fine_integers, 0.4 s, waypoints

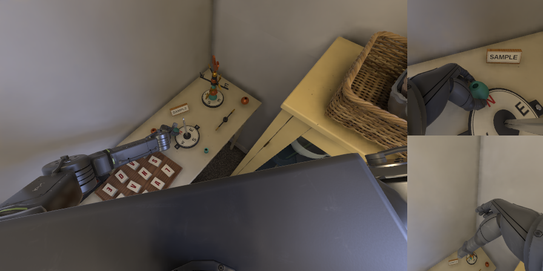R 395 -190 834, 31 59 -74, 94 -30 16, 81, tips 13 -10 103, 18 89 104, 3 90 105, -11 90 102, -24 88 86. L 500 68 18, 20 -53 -83, -77 -61 21, 24, tips 14 -14 105, 13 -64 105, 5 -37 55, -8 -34 49, -17 -34 44. Base. Camera 111 -12 770, 41 -8 -91, -19 -98 0
39450,-19018,83427,-21187,-16511,-9386,8060,1256,-1038,10328,1775,8900,10427,331,8963,10528,-1055,8992,10217,-2367,8785,8576,50031,6841,1785,24274,-10829,5722,2413,1352,-1394,10459,1298,-6447,10511,520,-3687,5470,-789,-3408,4930,-1742,-3388,4423,0,0,0

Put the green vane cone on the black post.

39573,-19003,83410,-21192,-16515,-9376,8060,1252,-1034,10329,1776,8898,10428,330,8961,10528,-1056,8989,10218,-2367,8783,8577,50145,6890,2817,24298,-10838,5729,975,1371,-3522,9966,1486,-4470,10034,521,-3793,5307,-797,-3418,4842,-1746,-3384,4318,-2,2,-7
